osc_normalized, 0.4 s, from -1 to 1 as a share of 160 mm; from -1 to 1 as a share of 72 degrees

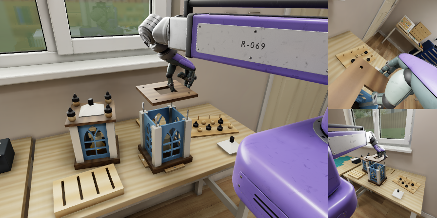R 559 86 284, 0 0 -100, 4 -100 0, 43, tips 15 16 122, 24 75 123, 6 75 123, -8 28 64, -17 31 56. Base. Camera -79 421 550, 82 -35 -44, -39 -92 1

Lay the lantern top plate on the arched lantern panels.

[-0.028, 0.018, -0.178, -0.004, 0.000, 0.005, 0.39, 0.000, 0.000, 0.000, 0.000, 0.000, 0.000, 0.000, 0.000, 0.000, 0.000, 0.000, 0.000, 0.000, 0.000, 0.000, 0.000, 0.000, 0.000]
